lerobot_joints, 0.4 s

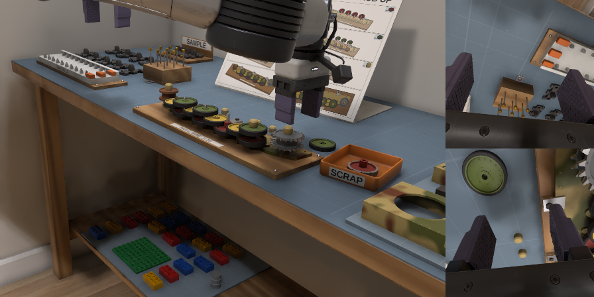R joints 59 73 -66 98 81 -85 -55, 471 -484 63, 0 1 -100, -98 20 0, 61. L joints 88 21 -84 108 90 -96 87, 448 18 180, 0 0 -100, 0 100 0, 94. Torso joints 353. Base. Camera -296 -889 323, 74 56 -37, 61 -79 4
{"right_j1.pos": 58.6, "right_j2.pos": 73.2, "right_j3.pos": -66.2, "right_j4.pos": 98.0, "right_j5.pos": 80.8, "right_j6.pos": -84.7, "right_j7.pos": -55.0, "right_grip.pos": 65, "left_j1.pos": 88.0, "left_j2.pos": 21.0, "left_j3.pos": -84.0, "left_j4.pos": 108.2, "left_j5.pos": 89.9, "left_j6.pos": -95.7, "left_j7.pos": 87.1, "left_grip.pos": 100, "t1.pos": 352.7, "forward.pos": 0.0, "left.pos": 0.0, "turn_left.pos": 0.0}

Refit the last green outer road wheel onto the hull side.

{"right_j1.pos": 59.2, "right_j2.pos": 70.9, "right_j3.pos": -68.3, "right_j4.pos": 86.4, "right_j5.pos": 80.8, "right_j6.pos": -81.6, "right_j7.pos": -64.1, "right_grip.pos": 65, "left_j1.pos": 88.0, "left_j2.pos": 21.0, "left_j3.pos": -84.0, "left_j4.pos": 108.2, "left_j5.pos": 89.9, "left_j6.pos": -95.7, "left_j7.pos": 87.1, "left_grip.pos": 100, "t1.pos": 352.9, "forward.pos": 0.0, "left.pos": 0.0, "turn_left.pos": 0.0}
